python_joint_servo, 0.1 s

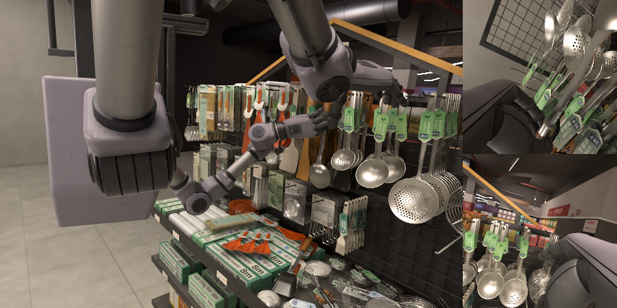R joints 6 142 139 7 -20 160, 467 -172 688, 48 41 -78, 87 -10 48, 96, tips 15 -12 123, 26 105 124, 5 106 125, -16 106 122, -40 102 103. L joints 32 12 102 -117 33 40, 653 179 633, 90 17 40, -18 98 0, 14, tips 15 -31 124, 22 -60 126, 5 -61 125, -11 -54 121, -30 -56 109. Torso joints 525. Base. Camera 36 -646 709, 33 92 -21, 95 -32 5
right.servo_j([0.102, 2.487, 2.430, 0.125, -0.341, 2.789])
right.gripper.move(0.096)
right.move_thumb(0.015, -0.012, 0.123)
right.move_index(0.026, 0.105, 0.124)
right.move_middle(0.005, 0.106, 0.125)
right.move_ring(-0.016, 0.106, 0.122)
right.move_little(-0.040, 0.102, 0.103)
left.servo_j([0.558, 0.209, 1.780, -2.047, 0.571, 0.700])
left.gripper.move(0.014)
left.move_thumb(0.015, -0.031, 0.124)
left.move_index(0.022, -0.060, 0.126)
left.move_middle(0.005, -0.061, 0.125)
left.move_ring(-0.011, -0.054, 0.121)
left.move_little(-0.030, -0.056, 0.109)
torso.move(0.525)
base.move(0.000, 0.000, 0.000)

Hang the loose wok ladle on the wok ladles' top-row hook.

right.servo_j([0.101, 2.487, 2.429, 0.123, -0.340, 2.792])
left.servo_j([0.551, 0.183, 1.738, -1.964, 0.532, 0.559])
left.gripper.move(0.000)
left.move_thumb(0.019, -0.063, 0.111)
left.move_index(0.020, -0.041, 0.117)
left.move_middle(0.005, -0.051, 0.121)
left.move_ring(-0.012, -0.051, 0.120)
